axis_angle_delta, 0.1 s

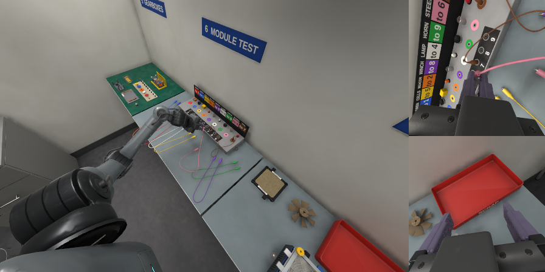R 453 -431 225, 68 -30 -67, -41 -91 0, 94. L 532 476 143, 65 -7 -75, -75 -14 -64, 11. Base. Head 50 55. Camera 206 56 798, 37 45 -82, 77 -64 0

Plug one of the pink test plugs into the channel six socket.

right position: 0.0 0.0 0.0
left position: 1.9 1.8 0.3; rotation: -0.64 0.27 0.72 20.2; gripper: 0.0
base: 0.0 0.0 0.0
